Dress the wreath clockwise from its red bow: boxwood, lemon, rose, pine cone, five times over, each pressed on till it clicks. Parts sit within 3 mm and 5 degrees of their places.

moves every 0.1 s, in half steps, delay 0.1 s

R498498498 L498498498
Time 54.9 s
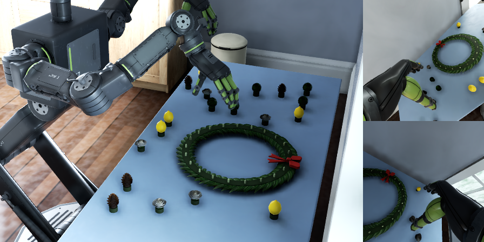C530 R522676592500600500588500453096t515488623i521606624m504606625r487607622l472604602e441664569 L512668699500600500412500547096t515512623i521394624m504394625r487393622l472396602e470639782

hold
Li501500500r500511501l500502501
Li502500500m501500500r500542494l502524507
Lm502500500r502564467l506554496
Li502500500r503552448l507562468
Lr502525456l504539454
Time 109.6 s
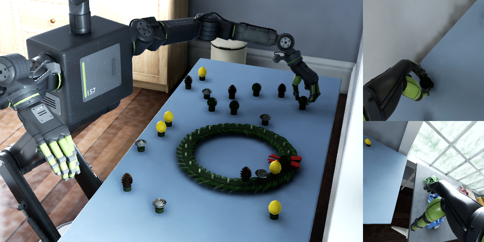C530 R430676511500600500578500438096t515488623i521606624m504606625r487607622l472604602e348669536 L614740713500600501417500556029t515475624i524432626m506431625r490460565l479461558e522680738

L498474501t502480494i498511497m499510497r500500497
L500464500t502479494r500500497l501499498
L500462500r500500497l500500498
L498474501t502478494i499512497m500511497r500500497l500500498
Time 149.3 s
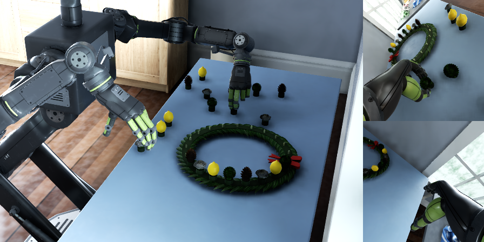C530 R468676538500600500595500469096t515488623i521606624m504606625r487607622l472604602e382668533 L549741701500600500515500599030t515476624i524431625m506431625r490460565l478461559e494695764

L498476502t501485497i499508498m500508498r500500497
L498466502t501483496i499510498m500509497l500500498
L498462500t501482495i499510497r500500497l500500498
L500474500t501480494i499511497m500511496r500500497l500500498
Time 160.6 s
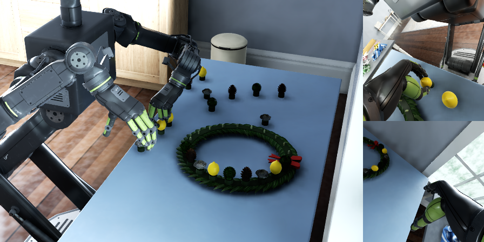C530 R468676538500600500595500469096t515488623i521606624m504606625r487607622l472604602e382669533 L484736660500600500578500563023t515472624i524434625m507432625r490460561l479460555e502705745

L500476502
L500492502
Lt503475491r500499498l500499498
hold
L500494502
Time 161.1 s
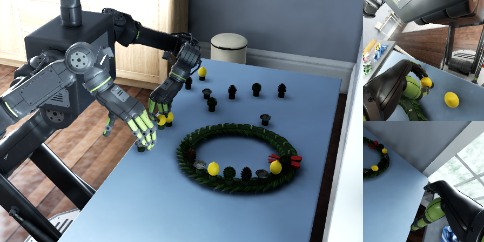C530 R468676538500600500595500469096t515488623i521606624m504606625r487607622l472604602e382669533 L484732660500600500578500563023t515472624i524434625m505432625r491460558l479460552e503703744

L500478502500504500500r499499499l500499499
L502458498500508500500
L510440488500510500500
L522432474500512500500r500498499
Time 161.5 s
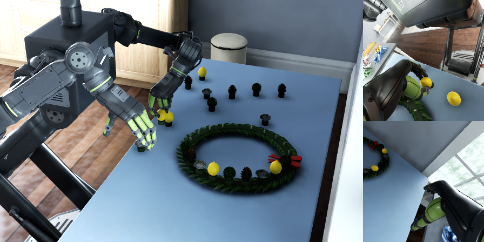C530 R468676538500600500595500469096t515488623i521606624m504606625r487607622l472604602e382669533 L484726659500600500580500560023t515472624i524434625m505432625r490459556l478459551e505701742

L542442448500512500500
L559458426500512502500
L561480422500512502500e523474412
L557498428500512500500
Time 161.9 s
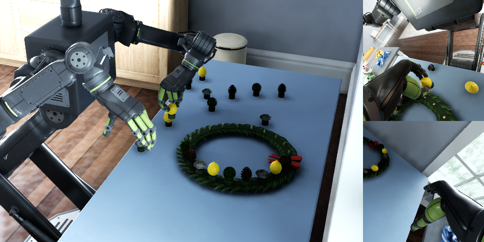C530 R468676538500600500595500469096t515488623i521606624m504606625r487607622l472604602e382669533 L495715646499600500585501553023t515472624i524434625m505432625r490457556l478458551e512695726

L546512444498510498500
L532520460498508498500
L518522478498506498500
L508520490498506498500
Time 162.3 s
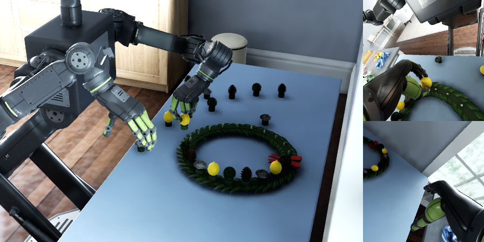C530 R468676538500600500595500469096t515488623i521606624m504606625r487607622l472604602e382668533 L504718634499600500589501546023t515472624i524434625m505432625r490457556l478458551e513693712

L502512498
L500502502
hold
hold
L500516502
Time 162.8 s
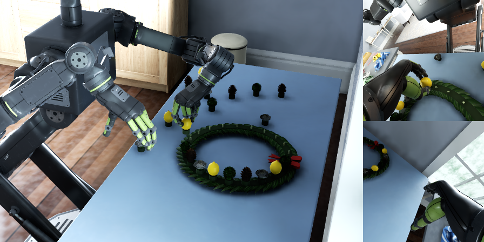C530 R468676538500600500595500469096t515488623i521606624m504606625r487607622l472604602e382668533 L505721634500600500590500544023t515472624i524434625m505432625r490457556l478458551e513694710

L500534500
L500538502
L498534502
L498528502
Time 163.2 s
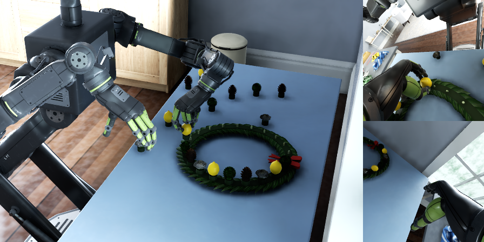C530 R468676538500600500595500469096t515488623i521606624m504606625r487607622l472604602e382668533 L505726633500600500590500544023t515472624i524434625m505432625r490457556l478458551e512697711

L500520502
L500516502
L498514502
hold
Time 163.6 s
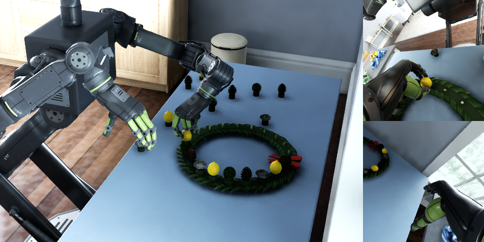C530 R468676538500600500595500469096t515488623i521606624m504606625r487607622l472604602e382668533 L505732634500600500590500544023t515472624i524434625m505432625r490457556l478458551e511699711

L500500502
hold
hold
hold
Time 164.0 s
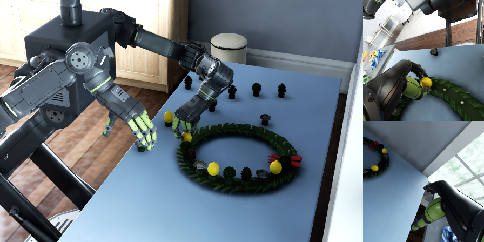C530 R468676538500600500595500469096t515488623i521606624m504606625r487607622l472604602e382668533 L505733633500600500590500544023t515472624i524434625m505432625r490457556l478458551e511700711

hold
L498506502t502472489i498514495m500516493
L498514502t502471489
L498516502m500517493
L498518504t503471489
L498524504
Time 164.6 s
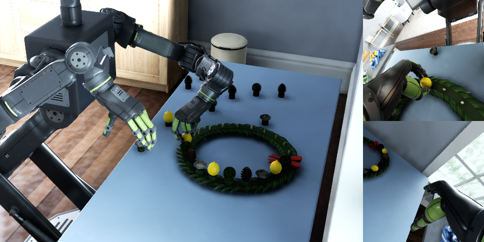C530 R468676538500600500595500469096t515488623i521606624m504606625r487607622l472604602e382668533 L505734633500600499590500544023t515472624i524435625m505433625r490457556l478458551e510701711

L498528504t503470488m500515494
hold
hold
L500512504t502476492i498510497m500511496
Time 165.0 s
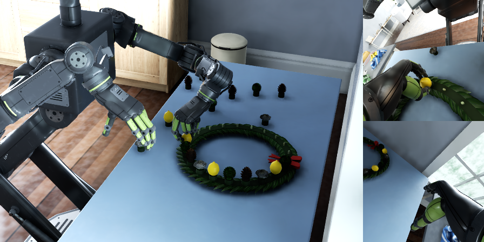C530 R468676538500600500595500469096t515488623i521606624m504606625r487607622l472604602e382668533 L505735633501600499590500545023t515472624i524435624m506433624r490457556l478458551e510701711

L500498504t501492498i499503499m500504499
L498498504502500502500t500501500i500499500m500499500
L498496504t500504500i500497500m500497500
L498490504t500505500i500496500m500495500
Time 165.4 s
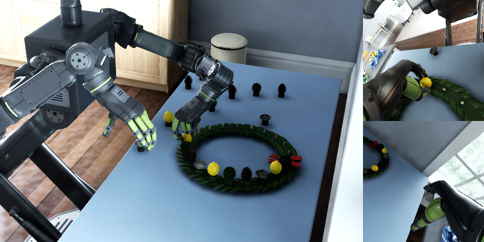C530 R468676537500600500595500469096t515488623i521606624m504606625r487607622l472604602e382668533 L505734633500600500590500544026t515474624i524433624m505432625r490457556l478458551e511701711

L498478504t500509500i500491500m500492500r500502504l500501504e506486500
L498460502t500506501i500494501m501495500r500501504l500501503e510476498
L494448502r500502507l501502506
L472442506l500500503
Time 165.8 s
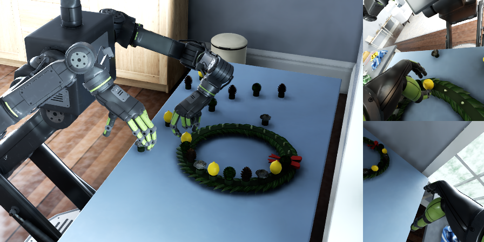C530 R468676538500600500595500469096t515488623i521606624m504606625r487607622l472604602e382669533 L505728633500600500590500545041t515482624i524426625m506425625r490459559l478460554e512698711

L442444510500498500500r500500504l500500503
L412464513500496498500i500499500r500500502l500500502
L390486515r500500502
L390504515500498500500r500500502
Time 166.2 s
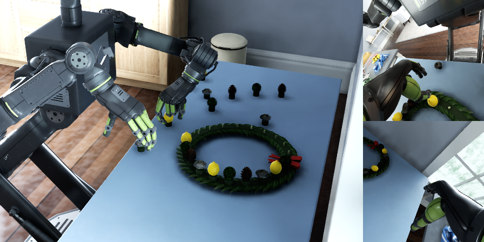C530 R468676538500600500595500469096t515488623i521606624m504606625r487607622l472604602e382669533 L490719635501600500589500546042t515482625i524425625m506425625r490459564l478460558e513695712

L404516513500496502500r500500502l500500501
L426528509
L448534506500498502500
L470530504
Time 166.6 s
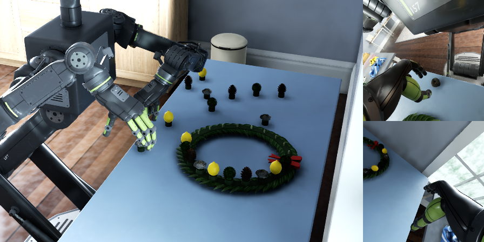C530 R468676538500600500595500469096t515488623i521606624m504606625r487607622l472604602e383669533 L471723637500600500588500548042t515482625i524425625m506425625r490459566l478460559e511700713

L488524504l501501501
hold
L498502502
hold
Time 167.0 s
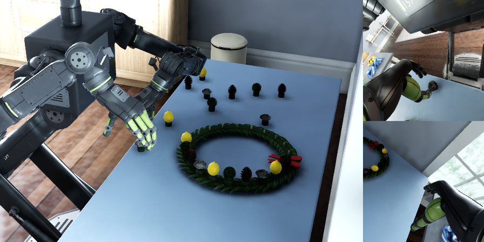C530 R468676538500600500595500469096t515488623i521606624m504606625r487607622l472604602e383669533 L468728637500600500588500548042t515482625i524425625m506425625r490460566l479461560e509704713

hold
L500520500e498502504
L502540496t500499500
L502552496500498500500t501492499i499503500m500503500r500500499l500500499
L500554500t500495500i500505500m500504500l500499500
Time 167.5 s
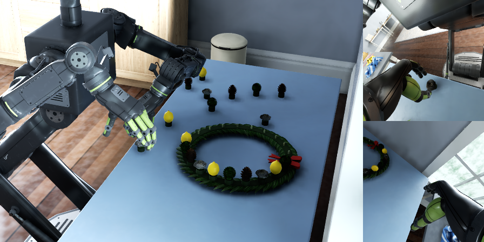C530 R468676538500600500595500469096t515488623i521606624m504606625r487607622l472604602e382668533 L468734636500600500588500548042t515481625i524425625m506425625r490460566l479461560e509705714

L500544502t500495500i500505500m500504500
L500526502t500497500i500505500m500504500
L500510502t500496500i500505500m500504500
Lt500499500i500501500m500499500l500501500
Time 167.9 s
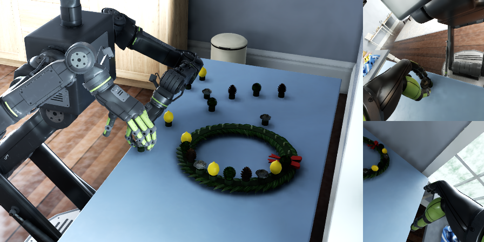C530 R468676538500600500595500469096t515488623i521606624m504606625r487607622l472604602e382669533 L468742636500600500587500549031t515476624i524430625m506429625r490460566l479460560e506710716

Lt501489498i499504499m500504499r500500499l500500499
Lt502478493i499509497m500509497r500500497l500500497
Lt503472490i498513496m499513495l501500497
L498498502i498513496r500500497l501499497
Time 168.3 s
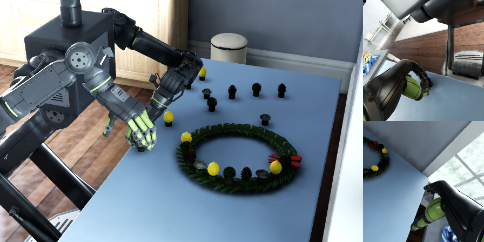C530 R468676538500600500595500469096t515488623i521606624m504606625r487607622l472604602e382669533 L468742636500600500587500549028t515473624i524431625m506430625r490460564l478460558e506710716

L498488502t502474491i498515496m499514495r500500497l501499498
L498474502l500500498
L500464502r500500497l500500498
L500464502
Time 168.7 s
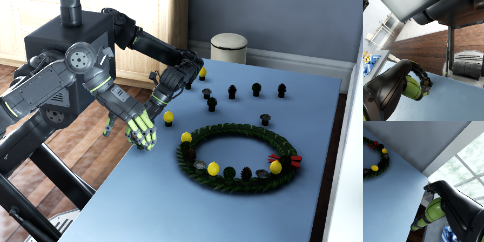C530 R468676538500600500595500469096t515488623i521606624m504606625r487607622l472604602e382669533 L468739636500600500587500549027t516473624i524431625m505430625r490460561l479460555e507709715

L500476502r500499497l500499498
hold
hold
Lr499499498l500499498
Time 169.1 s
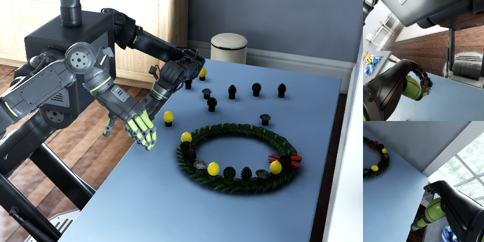C530 R468676538500600500595500469096t515488623i521606624m504606625r487607622l472604602e382669533 L468735636500600500587500549027t516473624i524431625m505430625r490459558l479459553e508707714

L498496502500498500500
L498488502500484500500
L502476502500468500500
L506466504500456500500
L510458506500450500500
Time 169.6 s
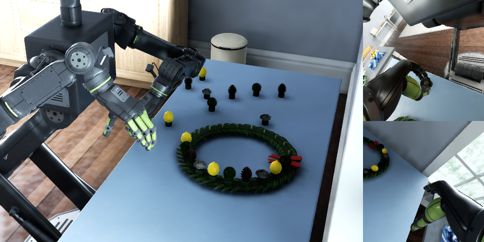C530 R468676538500600500595500469096t515488623i521606624m504606625r487607622l472604602e382669533 L468732636500600500581500559027t516473624i524431625m505430625r490458556l478458551e508706716

L520452508500448500500
L532452510498446498500
L542460512500446498500
L550470514500446500500t501474491r500499500
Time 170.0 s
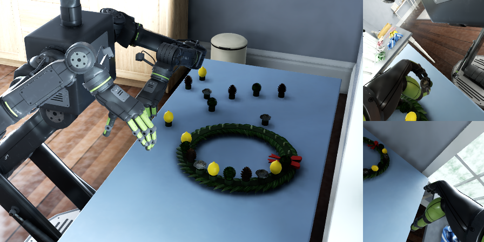C530 R468676538500600500595500469096t515488623i521606624m504606625r487607622l472604602e382669533 L473722637500600500552500586027t516473624i524431625m505430625r490458556l478458551e510701723

L556478514500446500500
L558486514500446500500
L560492514500446500500
L560498514500448500500
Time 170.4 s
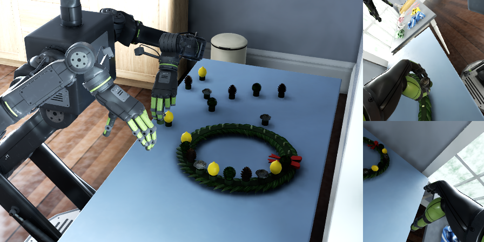C530 R468676538500600500595500469096t515488623i521606624m504606625r487607622l472604602e382669533 L485717640500600500513500599027t515473624i524431625m505430625r490458556l478458551e510697731

L560500516500448500500
L560504514500446500500
L554508514500446500500
L546512512500448498500
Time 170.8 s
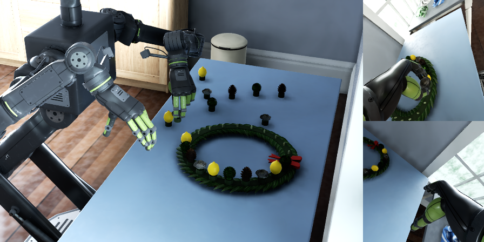C530 R468676538500600500595500469096t515488623i521606624m504606625r487607622l472604602e382669533 L499718643500600500472500596027t515473624i524431625m505430625r490457556l478458551e509696736

L536516510500450498500
L524518506500454500500
L514514504500466500500
L504510502500478498500
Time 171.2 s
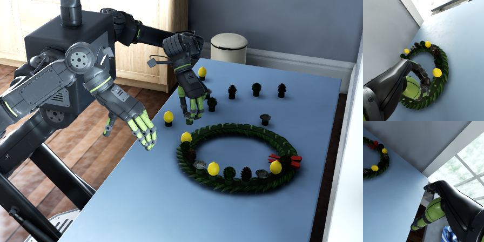C530 R468676538500600500595500469096t515488623i521606624m504606625r487607622l472604602e382668533 L507721645500600500438500579027t515473624i524431625m505430625r490457556l478458551e508699735

L500506502
hold
L500498504500500500500
hold
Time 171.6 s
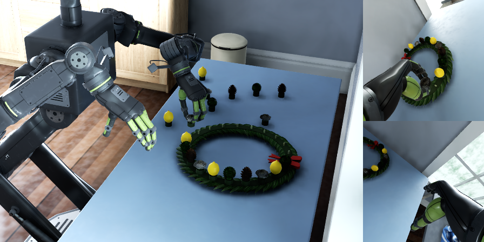C530 R468676538500600500595500469096t515488623i521606624m504606625r487607622l472604602e382669533 L508723645500600500431500572027t515473624i524431625m505430625r490457556l478458551e508700733

L498500502
L498516498
L498532494
L500538496
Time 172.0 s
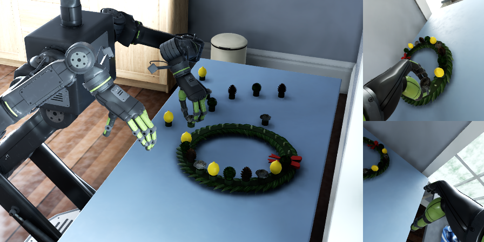C530 R468676538500600500595500469096t515488623i521606624m504606625r487607622l472604602e382668533 L508725645500600500431500572027t515473624i524431625m505430625r490457556l478458551e508701734

L500536500
L500528502
L498520502
L498516502
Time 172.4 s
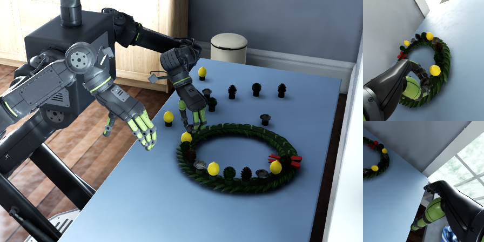C530 R468676538500600500595500469096t515488623i521606624m504606625r487607622l472604602e382669533 L508733644500600500431500572027t515473624i524431625m505430625r490457556l478458551e506705734

L500514502
hold
L500500502
hold
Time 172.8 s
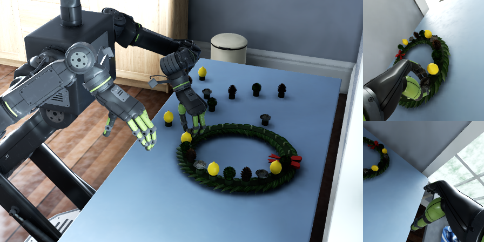C530 R468676538500600500595500469096t515488623i521606624m504606625r487607622l472604602e382669533 L508736644500600500431500572027t515473624i524431625m505430625r490457556l478458551e505706735

hold
L500510502t502471489i497517495m501515495
L500520502
L500524502t502470489
L500530502
